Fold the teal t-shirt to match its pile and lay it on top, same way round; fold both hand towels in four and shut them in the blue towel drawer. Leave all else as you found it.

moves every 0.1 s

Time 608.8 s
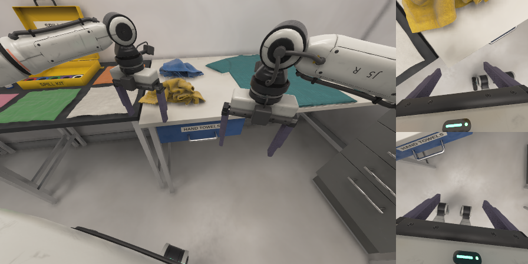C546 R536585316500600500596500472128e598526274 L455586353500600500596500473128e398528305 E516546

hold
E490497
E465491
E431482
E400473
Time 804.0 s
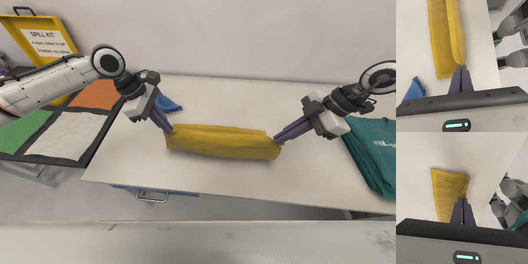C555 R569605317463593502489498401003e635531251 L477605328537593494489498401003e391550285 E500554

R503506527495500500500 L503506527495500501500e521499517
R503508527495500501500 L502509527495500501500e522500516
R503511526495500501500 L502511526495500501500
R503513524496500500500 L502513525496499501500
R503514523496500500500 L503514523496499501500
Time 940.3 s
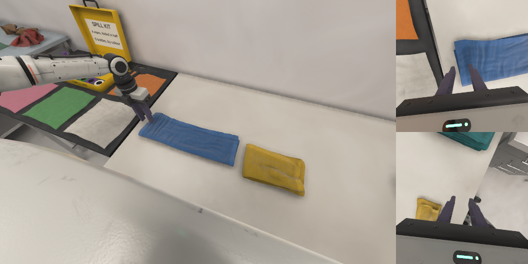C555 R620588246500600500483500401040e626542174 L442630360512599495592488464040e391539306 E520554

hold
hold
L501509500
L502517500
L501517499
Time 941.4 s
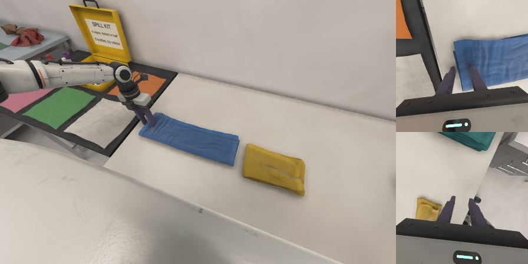C555 R621587246500600500484500401040e626542174 L443637360512599495592487464040e393540308 E520554

L503502499499500498488
L505502498498500495500
hold
hold
hold
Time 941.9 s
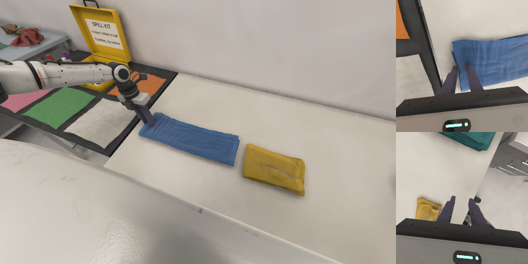C555 R621587246500600500484500401040e626542174 L444637359516599494592483464028e393541307 E520554

hold
hold
hold
L504502498498500497490
L506502497498500494490
L506502497498501495490
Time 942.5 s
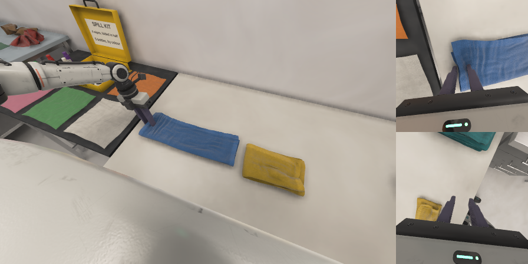C555 R621587246500600500484500401040e626542174 L445636359520598492591478464021e392541307 E520554

hold
L502502500500500500497
hold
hold
hold
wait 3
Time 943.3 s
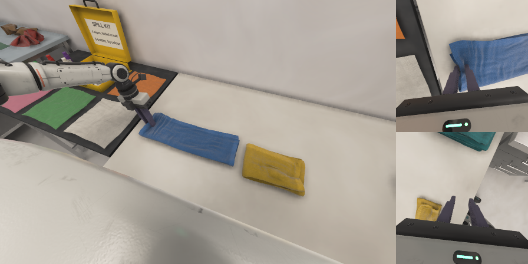C555 R621587246500600500484500401040e626542174 L445637359520598492591478464019e392541307 E520554

hold
hold
hold
L502501499499500498492
L504501499499500497492
L502501499499500498500
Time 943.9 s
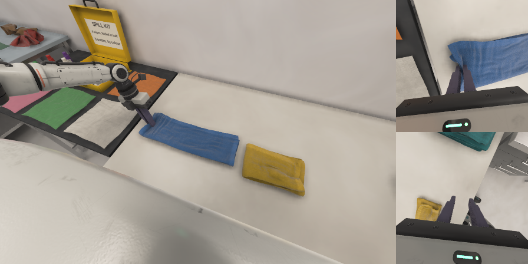C555 R621587246500600500484500401040e626542174 L446636358523597491590475464009e392542307 E520554

L501501499
hold
hold
hold
L502485499501500502500
L505469498502500505500
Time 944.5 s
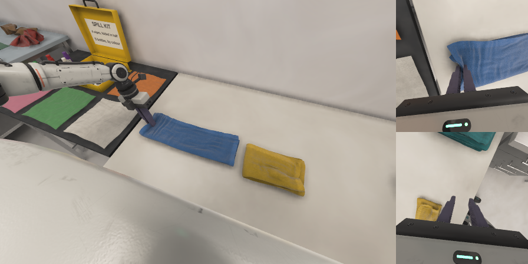C555 R621587246500600500484500401040e626542174 L447634358523597491590475464008e392541306 E520554

L508463497502500506500
L510465496502500505500
L514467495502500505500
L517468494502500505500e506487507
L521470492501500505500e511486509
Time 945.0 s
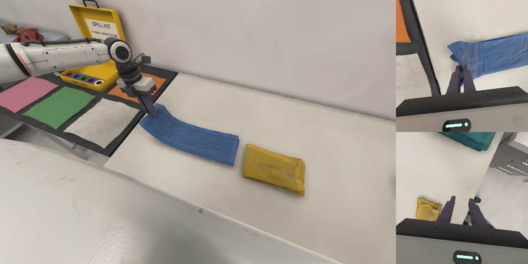C555 R621587246500600500484500401040e626542174 L454615355513599495592486464008e392535307 E520554

L524473491501500505500
L526476490502500505500
L527478490502500505500
L529480489501500505500
L531483488501500505500
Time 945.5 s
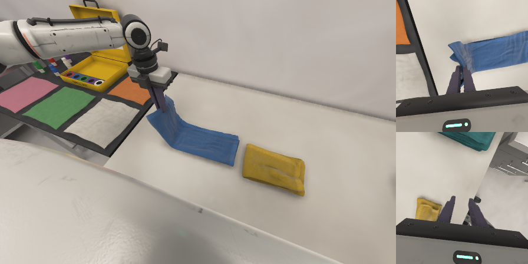C555 R621588246500600500484500401040e626542174 L468602350503600499593496463008e401529313 E520554

L532486488502500505500
L532488487502500504500e529489514
L533490487501500504500e531487513
L534493487501500504500
L534495487502500504500
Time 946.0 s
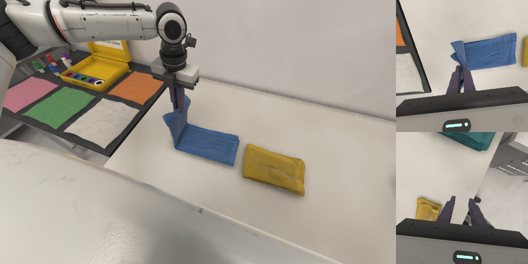C555 R621587246500600500484500401040e626542174 L486596343495600502593506464008e417523321 E520554

L534498487502501504500
L534501487502501504500
L534503487501500504500
L534505487502500504500
L534506487502500504500e544499502
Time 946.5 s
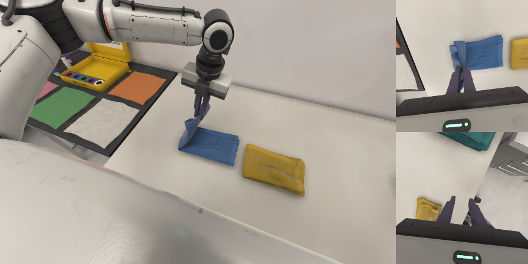C555 R621587246500600500484500401040e626542174 L504597336486599505592515463008e439522325 E520554

Re500503501 L533509487502500505500e544499499
L532512488502500505500
L531516488502500504500
L530518488502500504500
L528520489502500504500
